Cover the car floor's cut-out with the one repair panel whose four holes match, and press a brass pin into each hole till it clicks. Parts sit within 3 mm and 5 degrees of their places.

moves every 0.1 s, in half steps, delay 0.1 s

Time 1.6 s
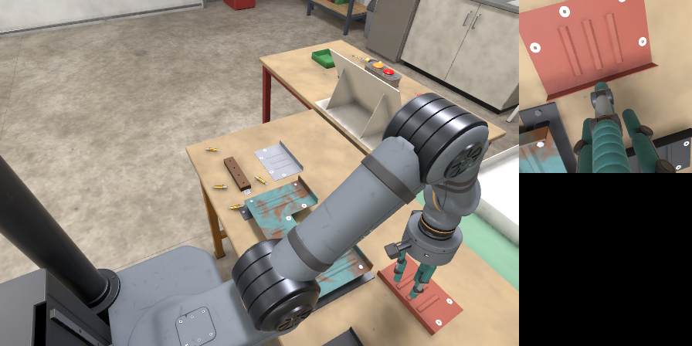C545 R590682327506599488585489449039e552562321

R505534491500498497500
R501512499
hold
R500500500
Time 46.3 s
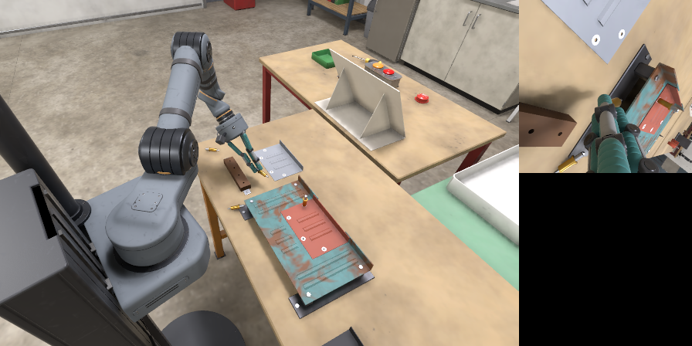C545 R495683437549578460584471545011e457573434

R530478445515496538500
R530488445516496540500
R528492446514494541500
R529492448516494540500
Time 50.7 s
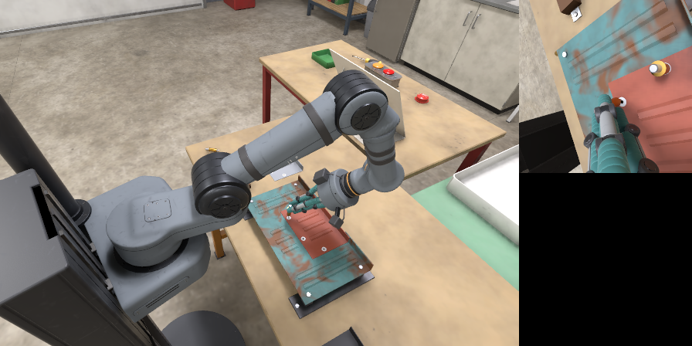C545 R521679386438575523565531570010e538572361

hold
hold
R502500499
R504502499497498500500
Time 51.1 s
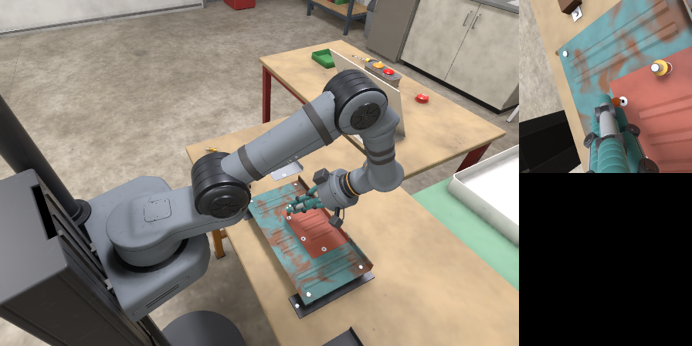C545 R521678385438575523564531570010e537572361

R504506499
R500510500498500501500
R500508500
hold
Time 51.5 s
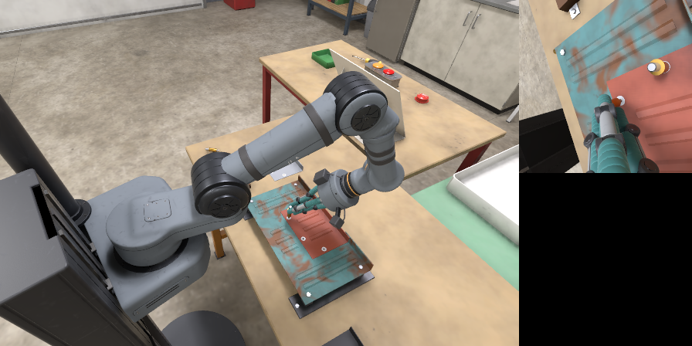C545 R522680385438575522564533570010e538573362

hold
R500504500
R500508500
R502510499
R500512500
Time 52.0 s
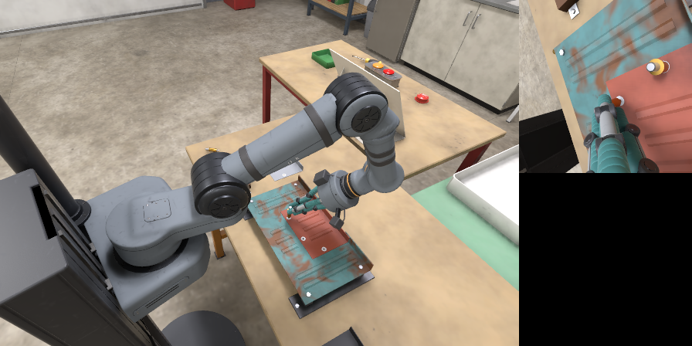C545 R522680385438575522564533570010e538573362

R500514500
R500514500
R500516500
R500516500
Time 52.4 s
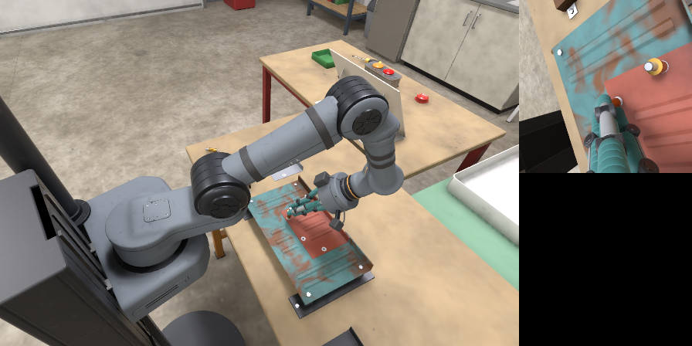C545 R522682385437575523564533570010e539575362

R500514500
R502516499
R503518500
R503502500499500498500
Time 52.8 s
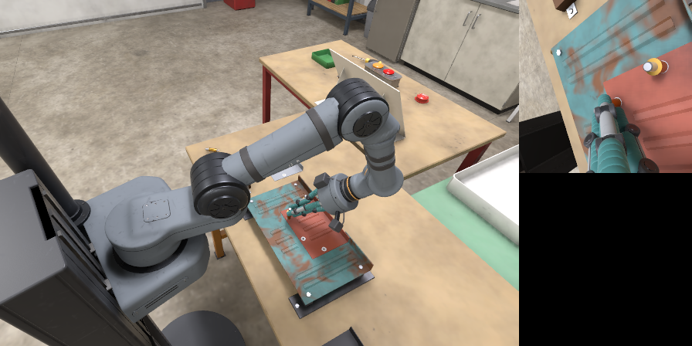C545 R522682385437574523564533569011e540576362

hold
hold
hold
hold
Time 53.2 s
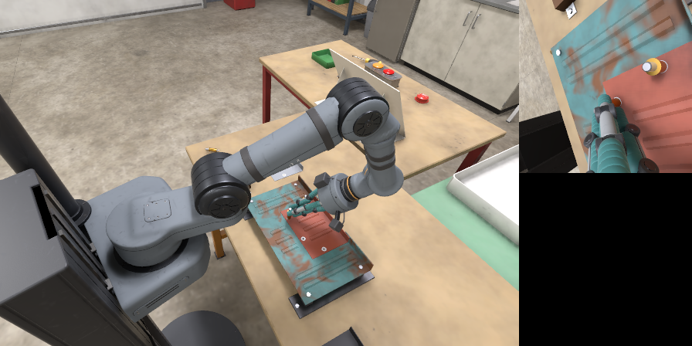C545 R522682385437574523564533569010e540576362

hold
R502500499500498497500
R502498499
R500498500499500498500
hold
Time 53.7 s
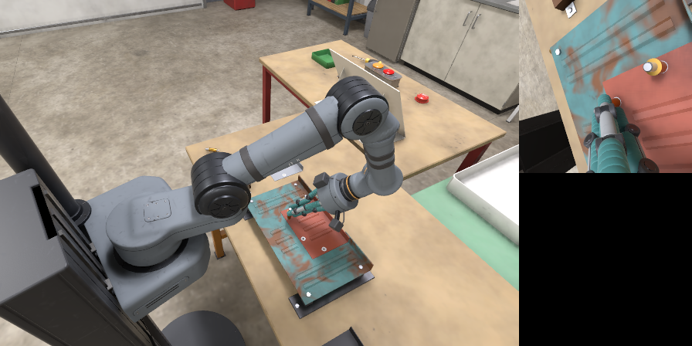C545 R522682385438575522564532570010e539575362

hold
R502498499500500500510
hold
hold
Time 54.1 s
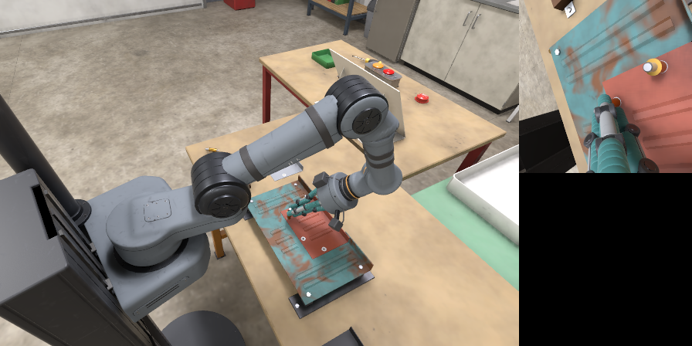C545 R522682385438575522564532570012e539574362

hold
R500496500
R504476499
R509456499498500501500
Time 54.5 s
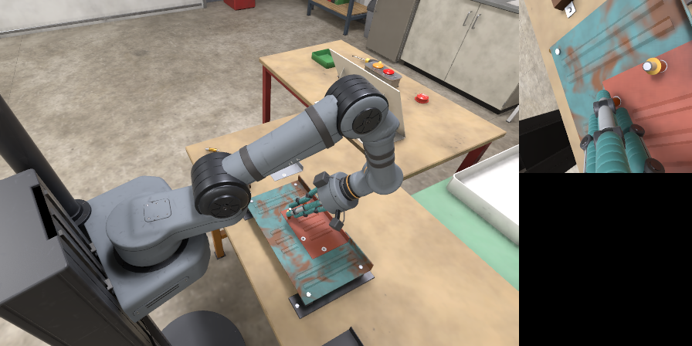C545 R522681385438575522564532570021e538573362

R501452504496504501500
R486460515488508501503
R463482531481512501503
R445500543474516501500
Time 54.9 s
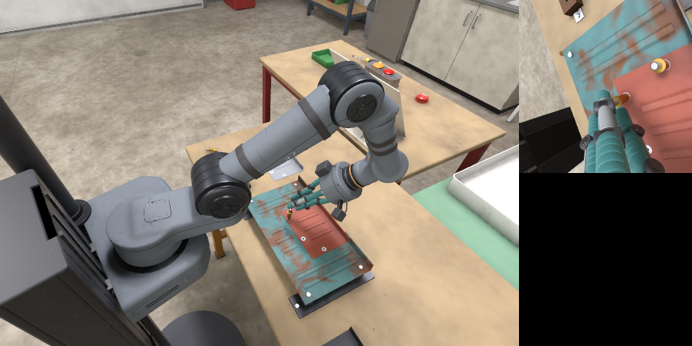C545 R521672387439577520567536564024e532565365

R434512552471518501500
R430516554471520501500
R429516552470522499500
R429516552471522496500
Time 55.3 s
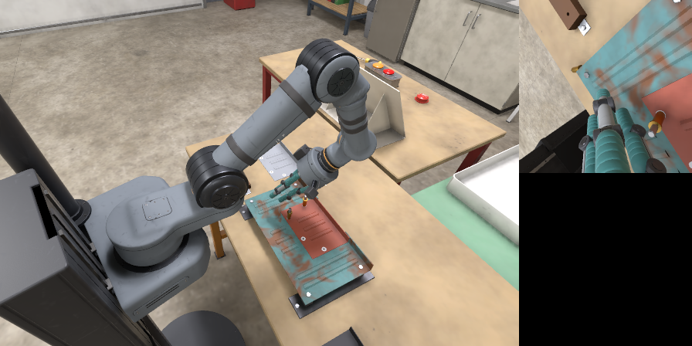C545 R507674398441580512575549545024e523562379

R429516552471522496500
R429518552472522498500
R432520550473522497500
R438524544477520494500
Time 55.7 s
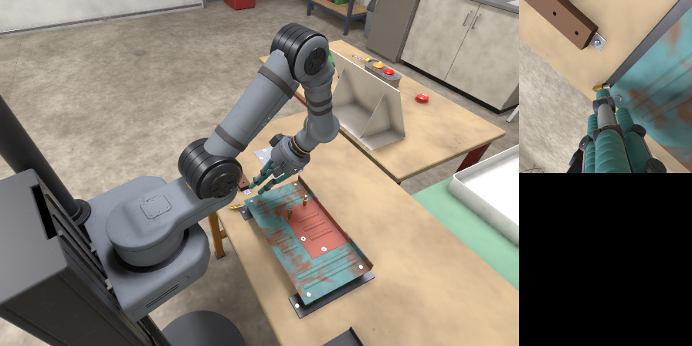C545 R491678410445583502582554520024e512562395

R448534527482514495500
R461544508489510498500
R477546494494506499500
R488540489
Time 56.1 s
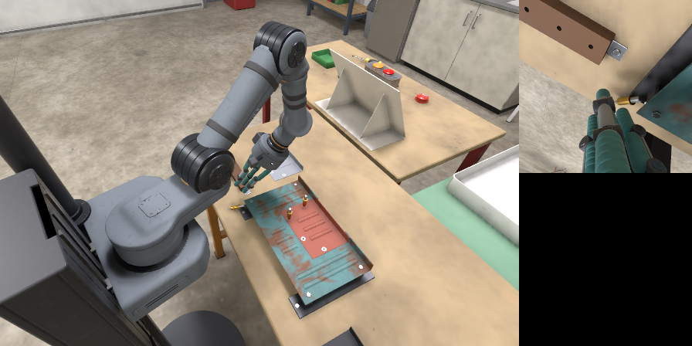C545 R481685415447585497585553505024e508566404

R494522492
hold
R500500500
hold
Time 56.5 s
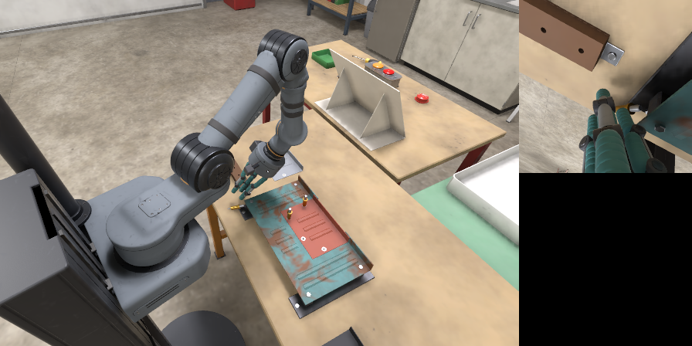C545 R479691413447585497585553504024e509570406

R499500498
R488502486
R474504474
R473508465
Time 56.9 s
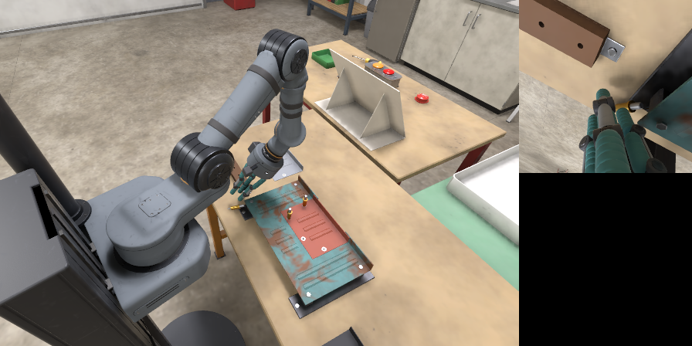C545 R477691410447585497585553504024e509570406

R479510466
R487516475
R494520485
R500520493
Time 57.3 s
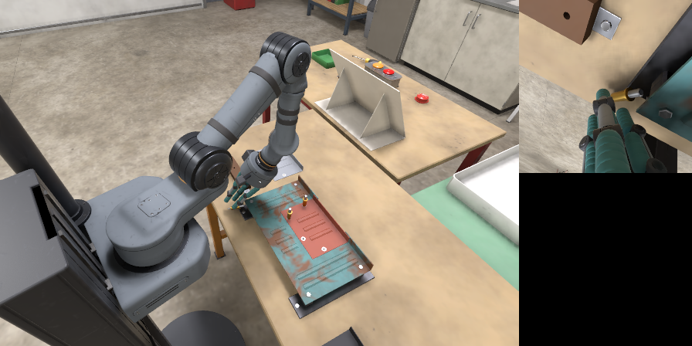C545 R473695404447585497585553504024e511572406

R500520497
R500518500
R500514500
hold
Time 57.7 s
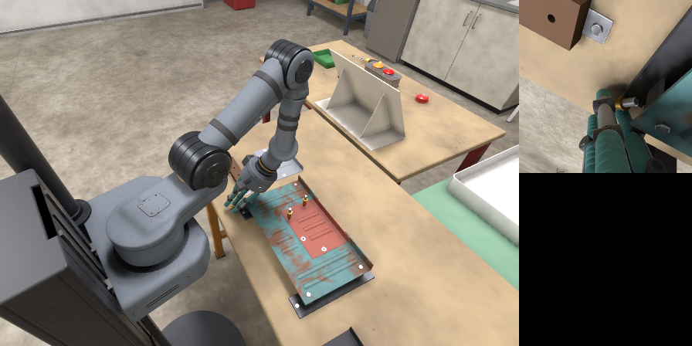C545 R473698404447585497585553504024e513576407

hold
R500502500500498500476
hold
hold
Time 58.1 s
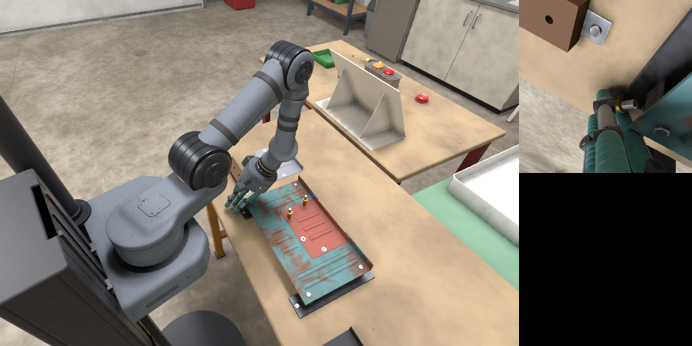C545 R473699404447585497584553505017e513576407

hold
hold
hold
hold
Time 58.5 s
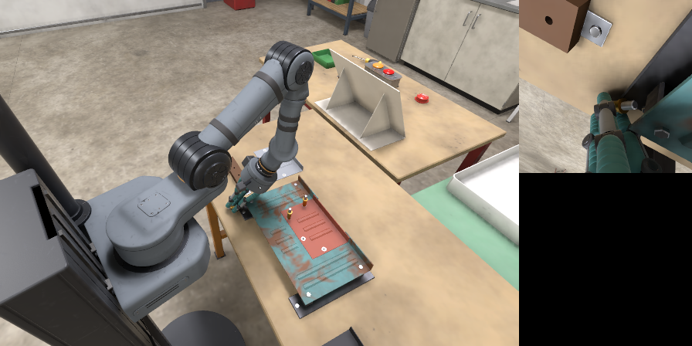C545 R473699404447585497584553505015e513576407

hold
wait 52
R492488510500500503500
R483478524500500507500
R478482542500500517500
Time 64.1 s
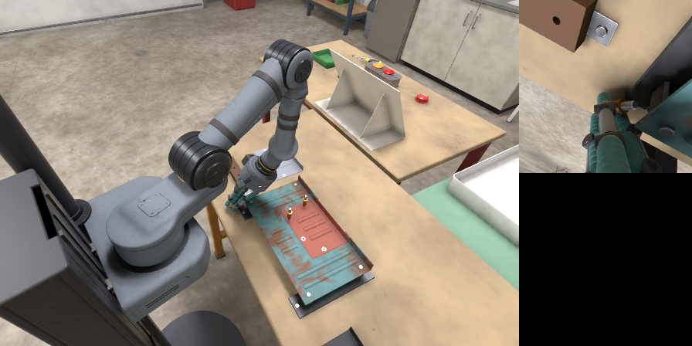C545 R472696406445583497583555505015e511575408

R477492550500500524500
R484506540499500520500
R492514523501502512500
R497514510
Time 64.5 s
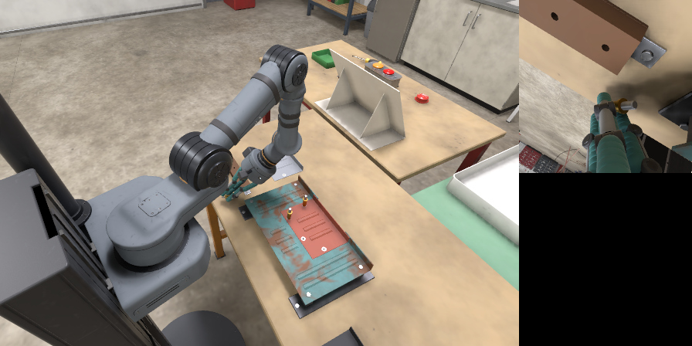C545 R468697415434575496575566505015e511582412

R500512503501502502500
hold
hold
hold
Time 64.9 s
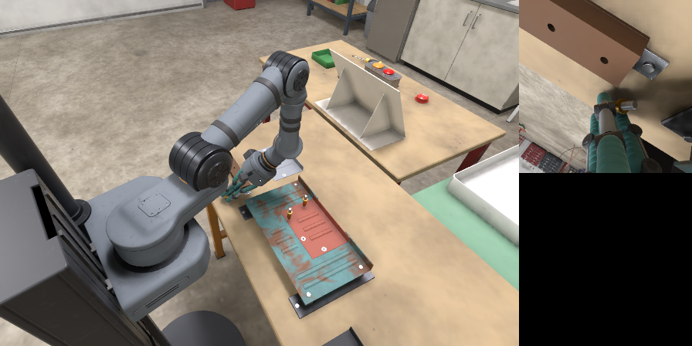C545 R468698415433574497574567504015e512584413

R500500500
hold
hold
hold
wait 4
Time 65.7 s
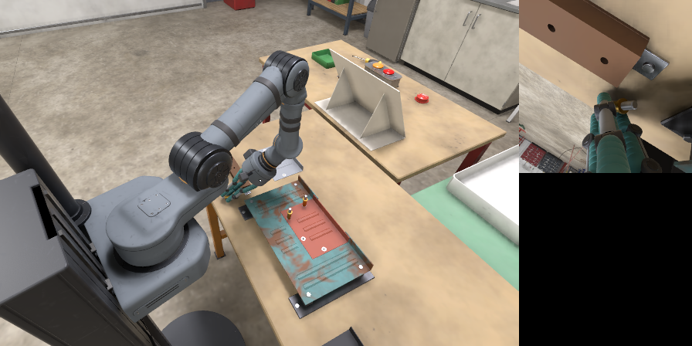C545 R468698415433575496574567504015e512584413

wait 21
R500500500500500500510
R500500500500500500508
hold
hold
hold
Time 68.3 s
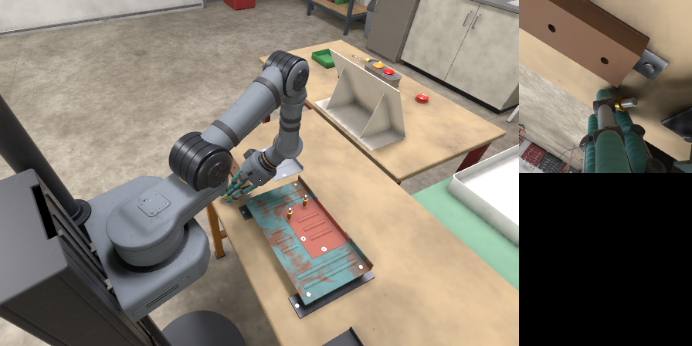C545 R468698415433575496574567504023e512584413

R510486500
R523464501
R543452502500500503500
R560454502499498506497
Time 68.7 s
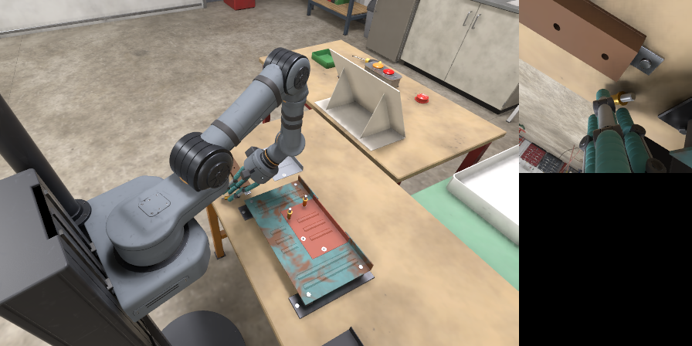C545 R471693415434575497574567504023e513579409

R561468504499498508500
R547486501499500508500
R523506501
R503522500
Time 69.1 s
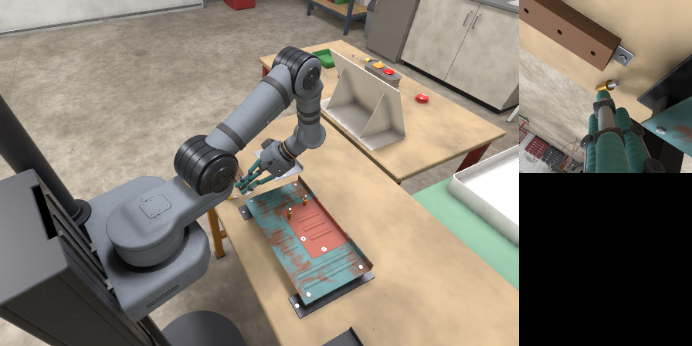C545 R482688416430572496571570504020e517579405

R494522502
R497510500500500500500
hold
hold
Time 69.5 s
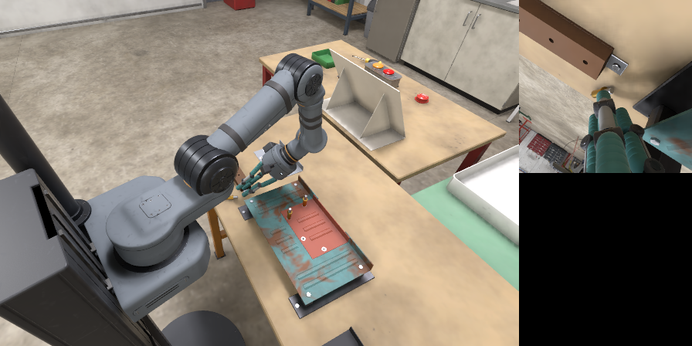C545 R482691416430571496571571504020e519583405

R478504501500502500497
R458508500
R462514498500502500500
R476518497
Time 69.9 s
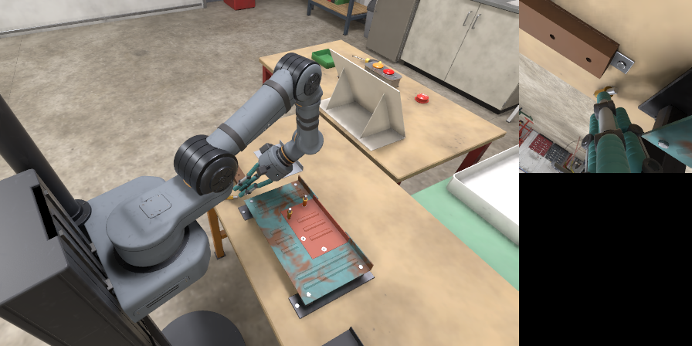C545 R477692416429571496571571503017e517583408

R490522500
R498524501
R500522500
R500516500
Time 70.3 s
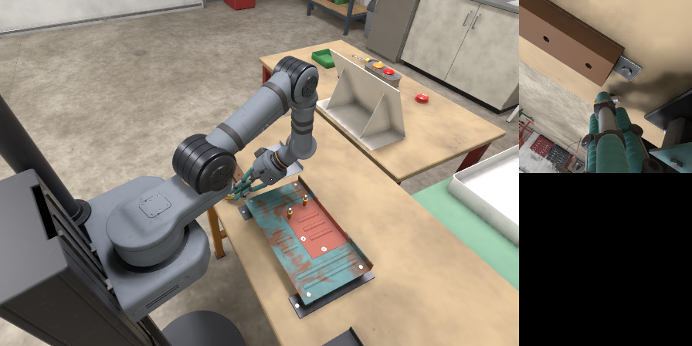C545 R475697415429571497571571503017e517587409

R500508500
hold
R501502502502500499483
hold
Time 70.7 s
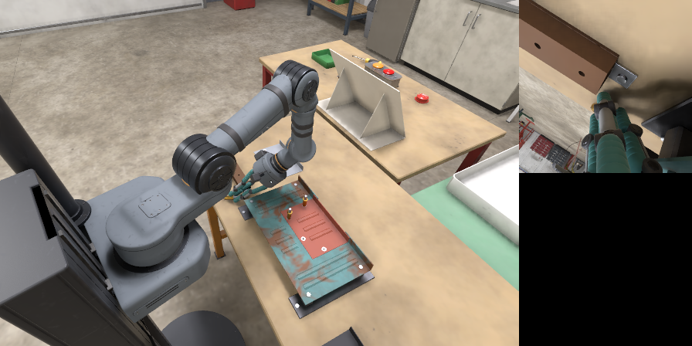C545 R475699415429571497570571503017e518588409

hold
hold
hold
hold
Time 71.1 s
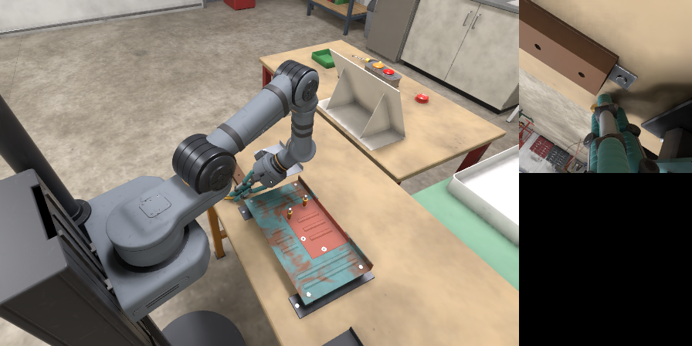C545 R475699416429571497571571503011e518588409

hold
hold
R500474500
R503448498498502497500
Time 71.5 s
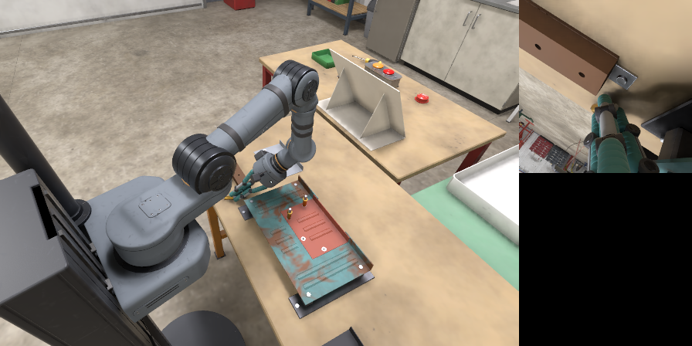C545 R475697416430571497571571503011e517586409

R512436486490504492500
R524440476482506488500
R547452459472512478500
R567464443463518468500
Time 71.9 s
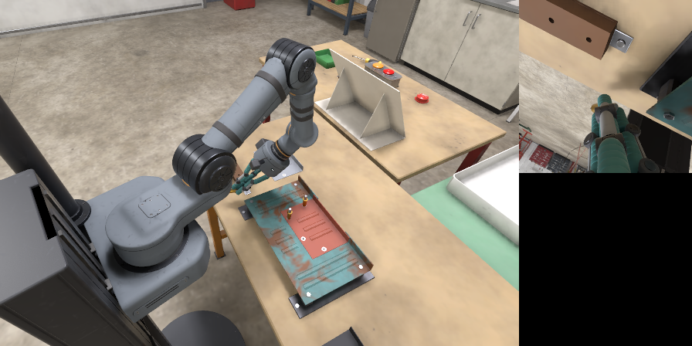C545 R481684411438578493578561491011e512570403

R579468432457524459500
R584468429455526453500
R589468428456528448500
R592468426459530445500
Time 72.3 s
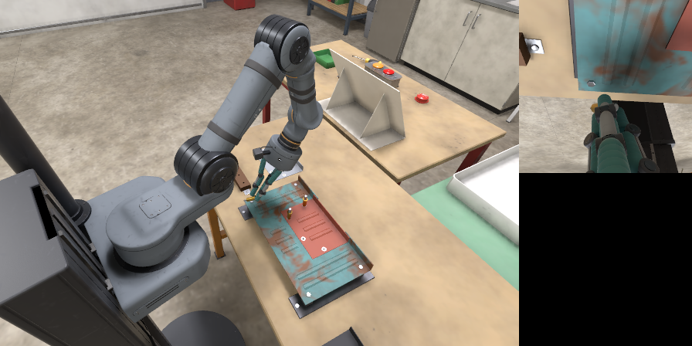C545 R499677396464590477588525460011e506557395

R592466426461532444500
R592464426464532442500
R593464427467530440500
R593462427470530436500
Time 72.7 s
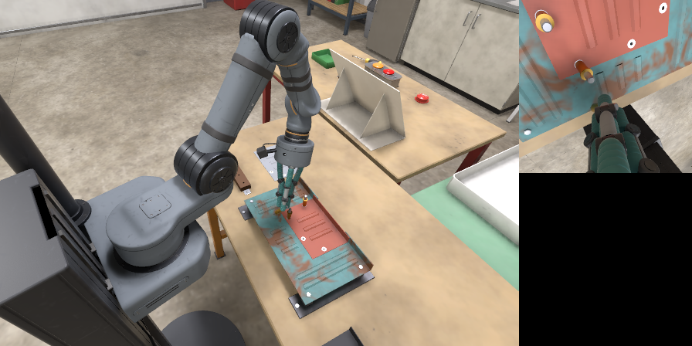C545 R519669380494591459576478439011e500551389

R588462431475528437500
R583466434479526439500
R570484446483520448500
R553506460487514460500
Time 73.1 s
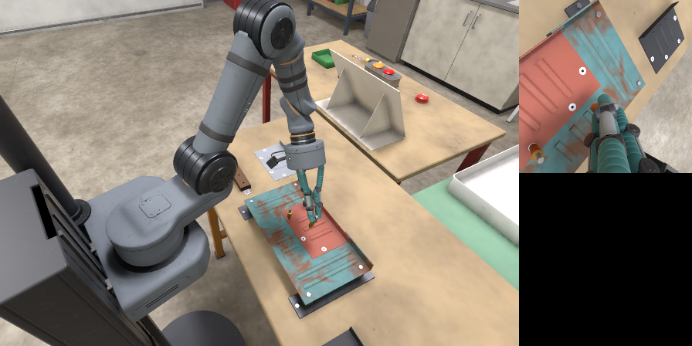C545 R536663366521581445546442433011e500550389

R536532475493508473500
R522550487497504482500
R511554492499502491500
R505548497
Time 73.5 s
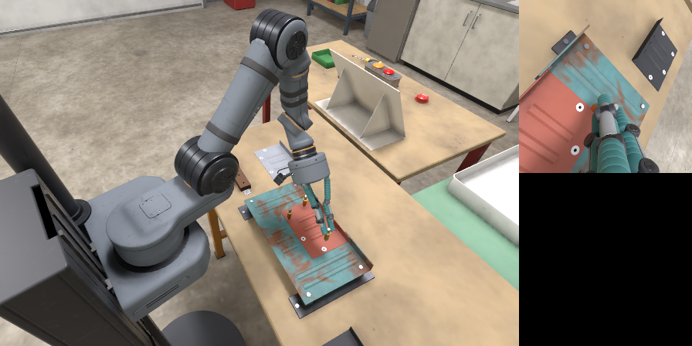C545 R541671362529575441534434433011e506557394

R500528500
hold
hold
hold
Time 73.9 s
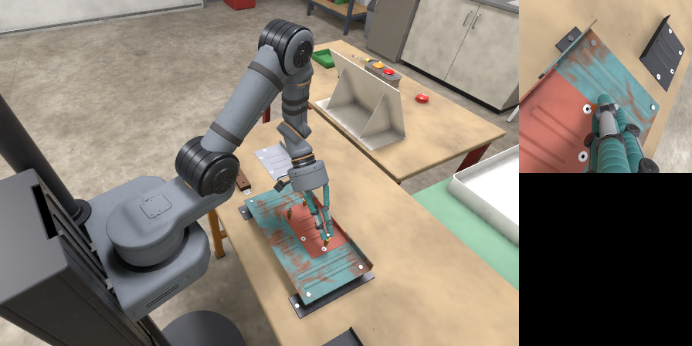C545 R541676362530575441534434433011e510562397

hold
R500506500
R500510500
R500510500499500498500
